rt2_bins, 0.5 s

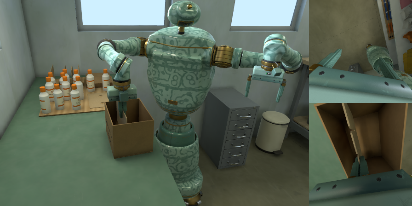R 609 -86 155, 0 0 -100, -64 76 0, 2. L 359 440 238, 0 0 -100, 0 -100 0, 110. Base. Camera 1366 332 617, -85 -31 -43, -36 93 4

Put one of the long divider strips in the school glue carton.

0 128 128 94 128 128 128 255 128 128 128 128 128 128 0 128 128 128
